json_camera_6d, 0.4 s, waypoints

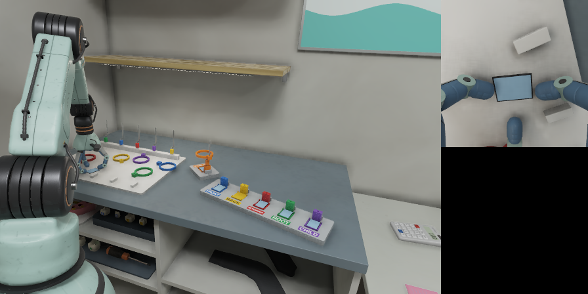R -507 87 1065, -3 94 35, -96 7 -28, 45, tips 0 -33 135, 28 17 134, -23 13 131. Base. Camera 487, 4 -94 -35
{"arm": {"position": [-0.507, 0.087, 1.065], "rotation": [0.289, 0.343, -0.894, -0.957, 0.070, -0.282], "gripper": 0.045, "thumb": [0.000, -0.033, 0.135], "index": [0.028, 0.017, 0.134], "middle": [-0.023, 0.013, 0.131]}, "base": [0.000, 0.000, 0.000]}

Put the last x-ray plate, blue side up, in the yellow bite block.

{"arm": {"position": [-0.507, 0.083, 1.063], "rotation": [0.289, 0.342, -0.894, -0.957, 0.068, -0.283], "gripper": 0.049, "thumb": [0.000, -0.035, 0.135], "index": [0.030, 0.017, 0.134], "middle": [-0.025, 0.014, 0.131]}, "base": [0.000, 0.000, 0.000]}
